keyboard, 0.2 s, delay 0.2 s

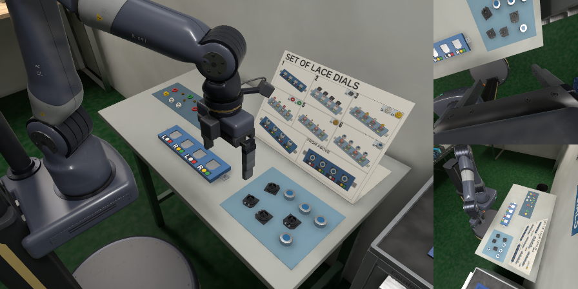R -7 438 465, 0 100 0, 64 0 -77, 110. Base. Camera 710, -4 65 76, 100 6 0

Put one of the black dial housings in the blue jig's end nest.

> d7 f20 w12
